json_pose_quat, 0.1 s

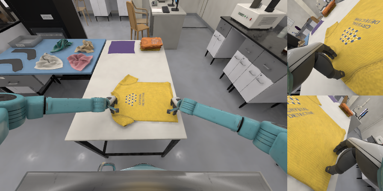R 490 -200 822, 0 0 -100, 100 -3 0, 59, tips 15 10 124, 21 84 125, 4 84 125. L 502 200 821, 0 0 -100, -100 3 0, 60, tips 15 -9 124, 21 -84 125, 4 -84 126. Base. Head 0 52. Camera 116 0 1447, 62 0 -79, 0 -100 0
{"right": {"position": [0.490, -0.200, 0.822], "rotation": [0.001, -0.719, -0.695, 0.000], "gripper": 0.059, "thumb": [0.015, 0.010, 0.124], "index": [0.021, 0.084, 0.125], "middle": [0.004, 0.084, 0.125]}, "left": {"position": [0.502, 0.200, 0.821], "rotation": [0.000, 0.695, -0.719, 0.002], "gripper": 0.060, "thumb": [0.015, -0.009, 0.124], "index": [0.021, -0.084, 0.125], "middle": [0.004, -0.084, 0.126]}, "base": [0.000, 0.000, 0.000], "head": [0.000, 0.906]}

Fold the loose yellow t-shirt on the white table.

{"right": {"position": [0.490, -0.201, 0.821]}, "left": {"position": [0.503, 0.201, 0.820], "rotation": [0.000, 0.695, -0.719, 0.003], "thumb": [0.015, -0.010, 0.124]}, "head": [-0.002, 0.906]}
